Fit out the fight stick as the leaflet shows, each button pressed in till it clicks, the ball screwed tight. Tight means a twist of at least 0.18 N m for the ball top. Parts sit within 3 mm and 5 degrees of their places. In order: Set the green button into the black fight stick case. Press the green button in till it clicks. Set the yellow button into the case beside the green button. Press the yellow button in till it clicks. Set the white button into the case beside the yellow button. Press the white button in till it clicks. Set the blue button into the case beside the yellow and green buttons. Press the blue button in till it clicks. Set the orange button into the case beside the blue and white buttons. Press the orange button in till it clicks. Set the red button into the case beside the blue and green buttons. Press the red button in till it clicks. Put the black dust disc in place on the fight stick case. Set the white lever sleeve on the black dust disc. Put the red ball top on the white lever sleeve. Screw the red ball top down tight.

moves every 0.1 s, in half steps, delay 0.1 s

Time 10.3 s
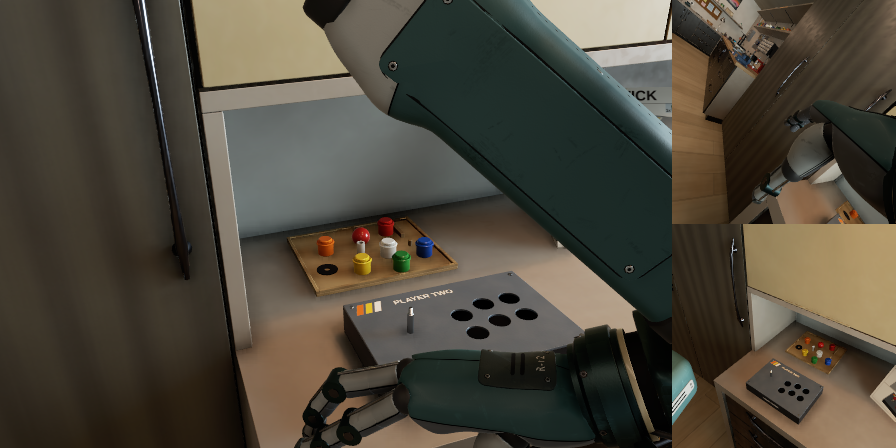C525 R505577319454588511417453529096t515488623i521606624m504606625e495481327

hold
R493498512500504498500
R485496529498508496500
R472490553498516494500
R463486574498520492500
R460480590496524490500
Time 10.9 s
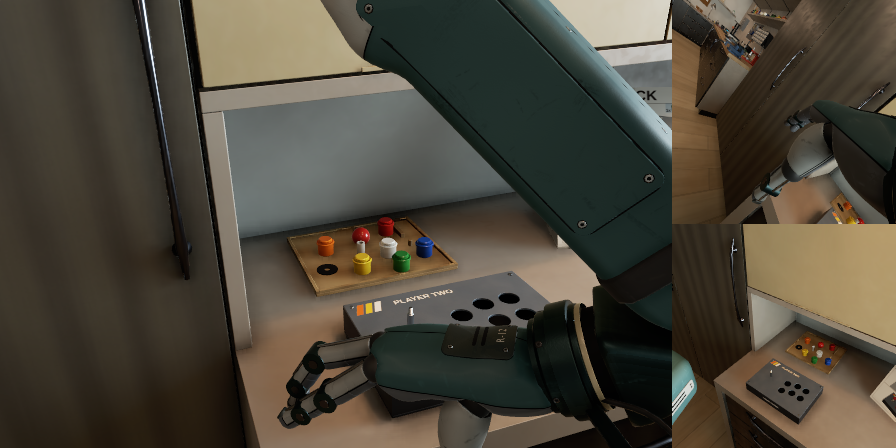C525 R500576329459590514418457538096t515488623i521606624m504606625e496471335

R466474601496526490500
R475468605496526490500
R485464607495526488500
R495460606494526490500
R505456604494524490500
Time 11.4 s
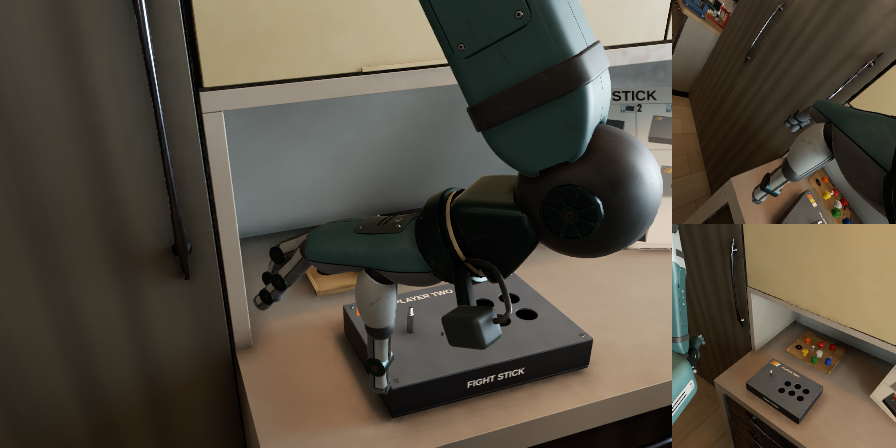C525 R494568356471594518426466558096t515488623i521606624m504606625e507445352

R516454603494524490500
R524450601494524492500
R532446595494524492500
R540444592494524492500
R548442586494522492500
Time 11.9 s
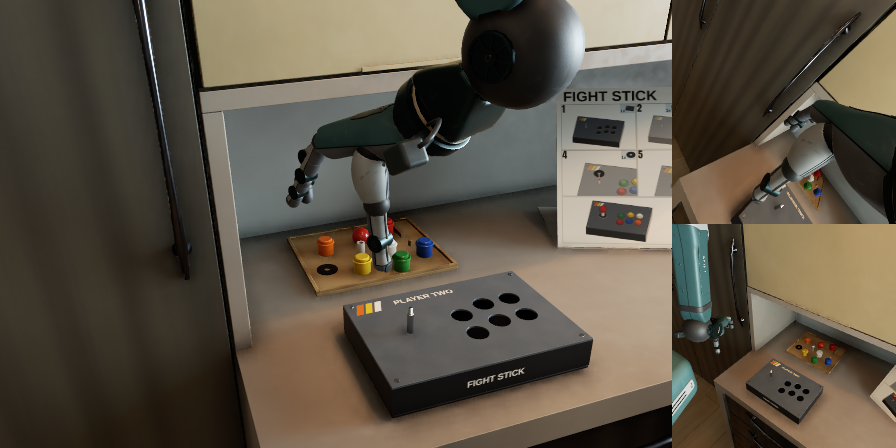C525 R500554381483597517438476575096t515488623i521606624m504606625e525422359

R554440582492522492500
R561438577492522494500
R565438569492522494500
R571438561492522494500
R576436557492522494500
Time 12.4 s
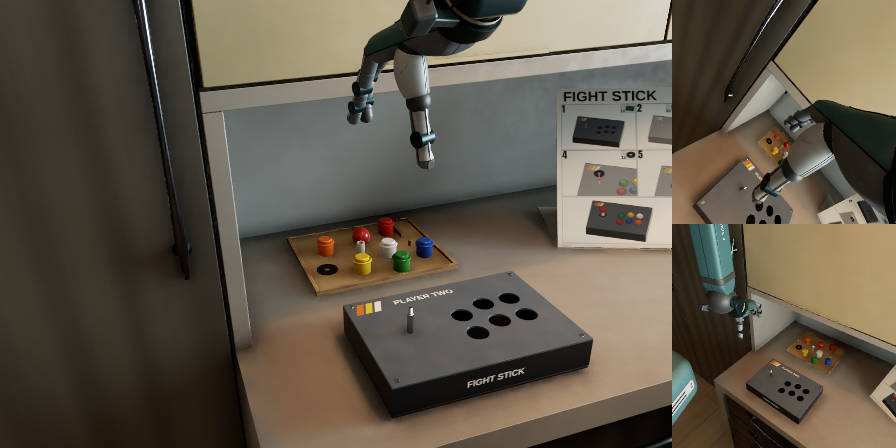C525 R516538400492599512453485587096t515488623i521606624m504606625e544404357

R580434550492522494500
R584432542492522496500
R587432534492522496500
R589432528490522496500
R585436520490520496500
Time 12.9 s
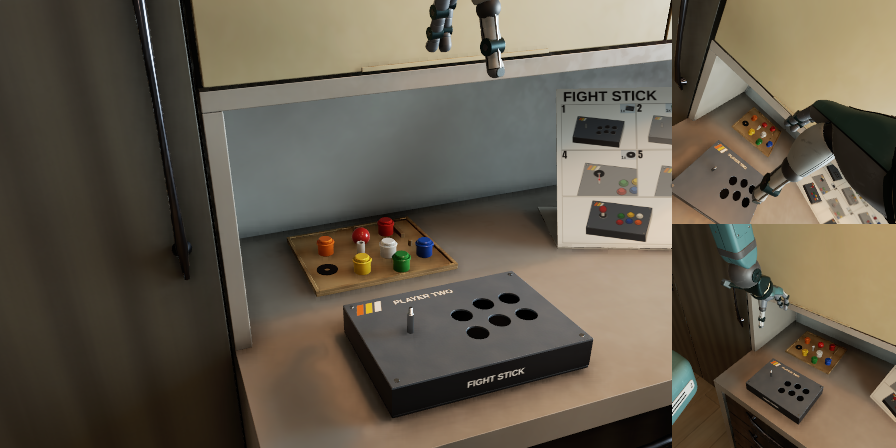C525 R537521410497600506472494596096t515488623i521606624m504606625e561390346

R580440511492518496500
R568450507494514498500
R554460504494512498500
R536476504496508498500
R518490503
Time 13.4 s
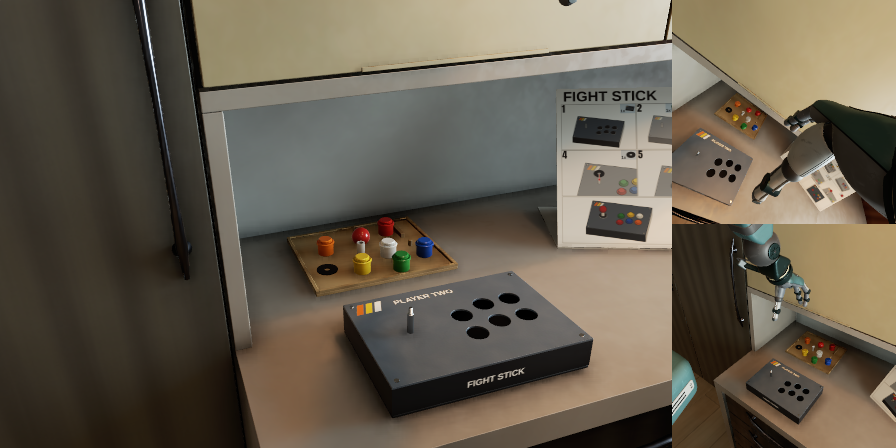C525 R552509411500600500484500599096t515488623i521606624m504606625e569383335

hold
hold
hold
R500502500
R500508500e500508500
R500516500e500516500
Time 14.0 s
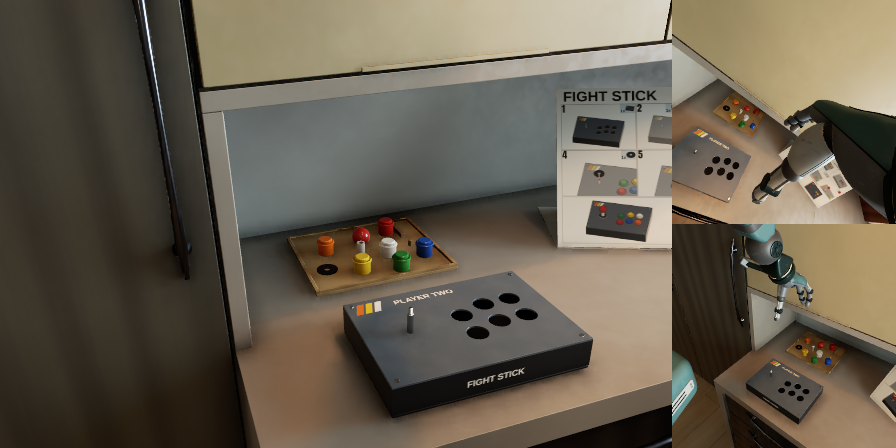C525 R553509412500600500484500599096t515488623i521606624m504606625e569384335

R500524500e500526498
R500530500e500532498
R500538500e500540500
R500546500e500544504
R500552500e498546508
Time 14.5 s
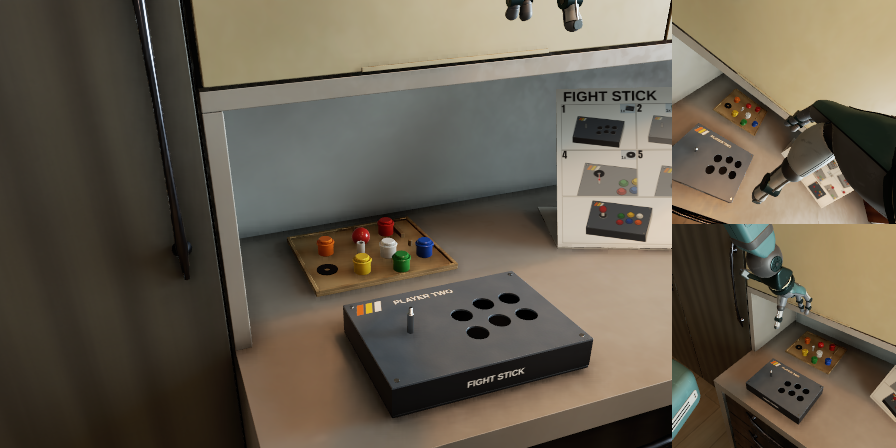C525 R553519412500600500484500599096t515488623i521606624m504606625e569393335

R500550500e500546506
R500546500e500544502
R500546500e500544502
R500544500e500544502
R500540500e500542498
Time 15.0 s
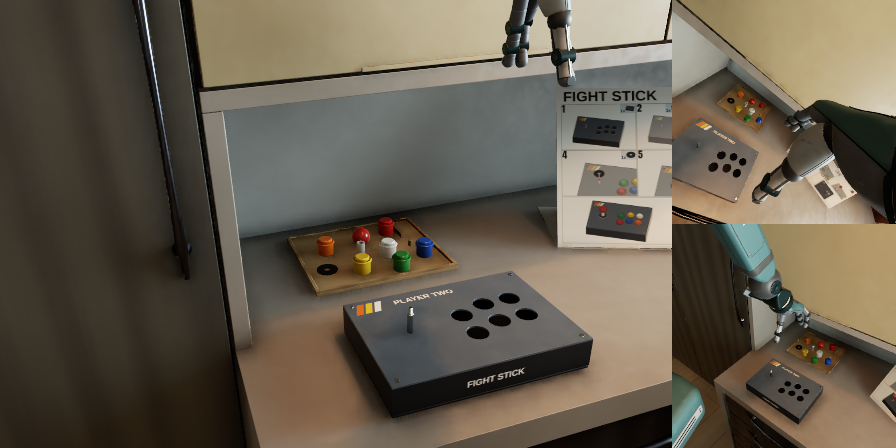C525 R553531412500600500484500599096t515488623i521606624m504606625e569405336

R500540500e500542498
R500544500e500544500
R500546500e500546502
R500544500e500544500
R500540500e500542498
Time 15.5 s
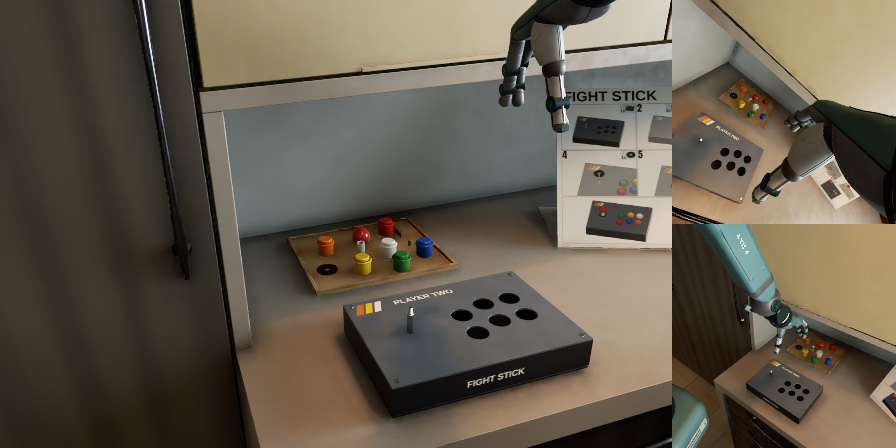C525 R553543412500600500484500599096t515488623i521606624m504606625e569416336

R500542500e500542500
R500542500e500542500
R500542500e500542498
R500542500e500542498
R500542500e500542498
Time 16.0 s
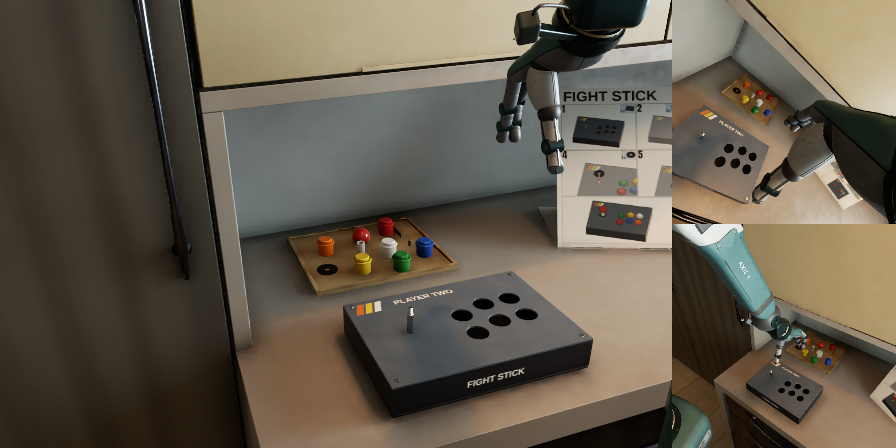C525 R553554412500600500484500599096t515488623i521606624m504606625e569428336

R500544500e500544500
R500544500e500544500
R500544500e500544502
R500540500e500542498
R500540500e500542498
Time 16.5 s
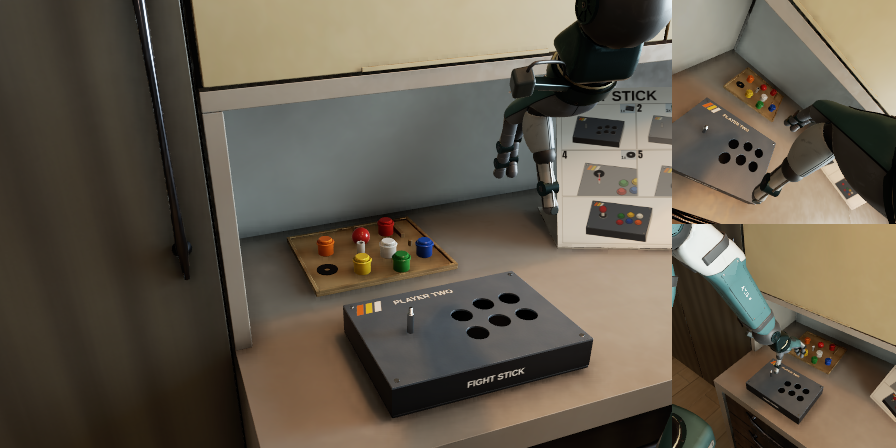C525 R553565412500600500484500599096t515488623i521606624m504606625e569439336

R500544500e500542500
R500544500e500542500
R500542500e500542498
R500542500e500542500
R500542500e500542500
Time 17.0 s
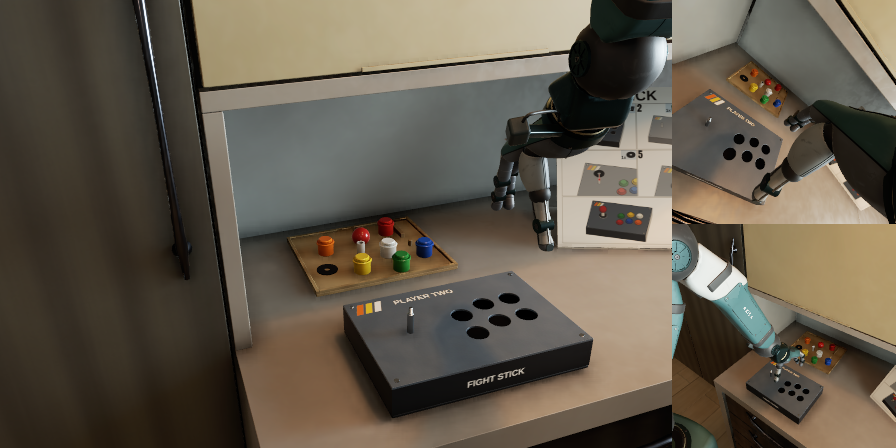C525 R553577412500600500484500599096t515488623i521606624m504606625e569450336

R500542500e500542498
R500540500e500542496
R500538498e500542494
R500530500e502538490
R500522500e500528492
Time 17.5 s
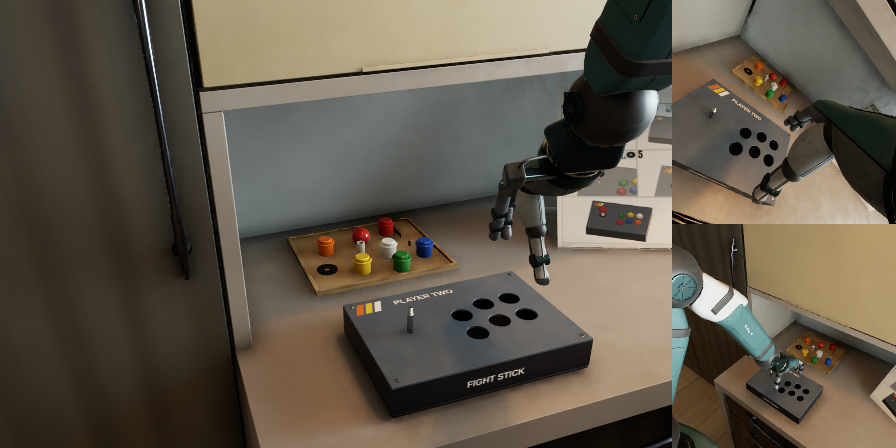C525 R553587411500600500484500599096t515488623i521606624m504606625e569461335

R500514500e500516498
hold
R500504500
hold
hold
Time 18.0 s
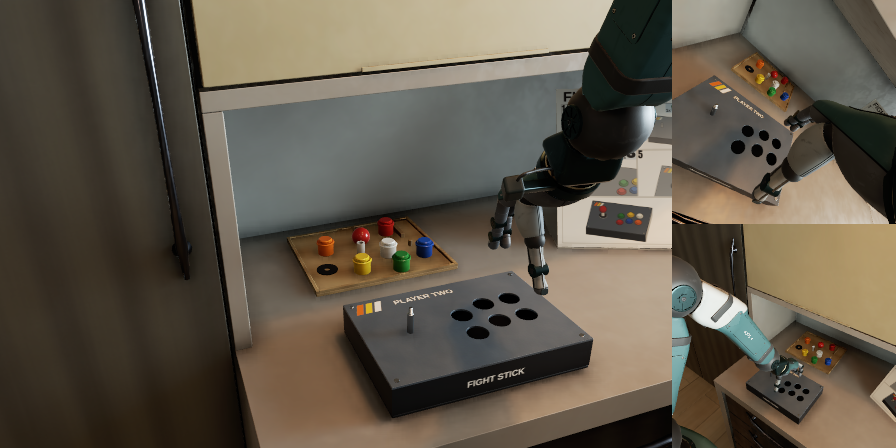C525 R553589411500600500484500599096t515488623i521606624m504606625e569463335

hold
hold
Ri501500500
Ri502500500m501500500
Rm502500500
Ri502500500m502500500
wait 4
R487508513500496498500t500510501i500486501m500489500
R473516529498490496500t500511501i500485501m500488500
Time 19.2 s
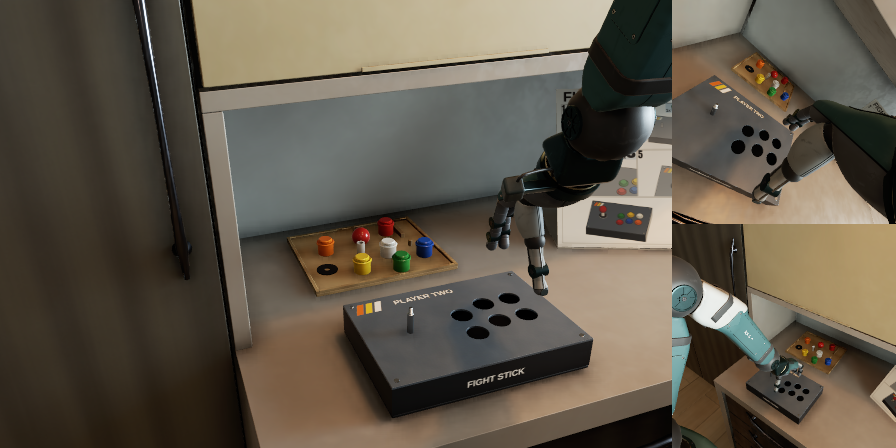C525 R552589412500600500483500598096t515490624i524602625m506604625e569464336

R456526546498484494500t500514501i500487500m500488500
R445532558498480494500t500512500i500489500m500488500
R435536567498478492500t500512500i500488500m500488500
R429540575498476492500t500512500i500488500m500488500
R425542577500476492500t500511500i500495500m500488500
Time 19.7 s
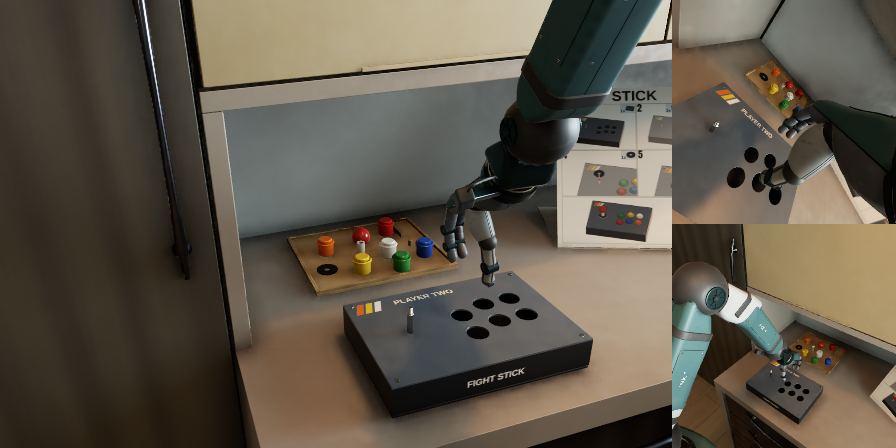C525 R538598428507600498465504594057t515510624i524580626m506584625e561474352

R425542575500476492500t500504500i500495500m500495500
R427542575500478492500t500503500m500495500
R425542577500478492500t500503500
R425542577500478492500i500498500
R427540575500480492500t501517497i499491499m500491498
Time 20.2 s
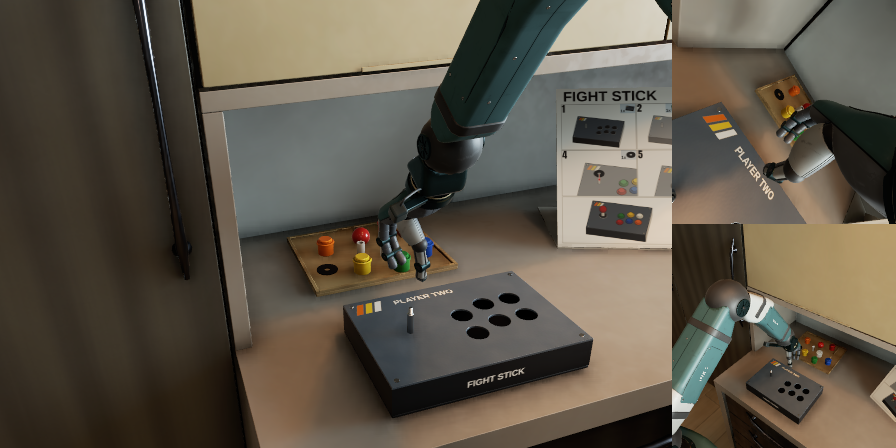C525 R519609448516599500448509585043t515517625i524575626m506576625e551492367

R435536565500482494500t500501500i500501500m500499500
R444530556500484494500i500502500m500501500
R456524544502488496500
R466520535502492498500
R481512519
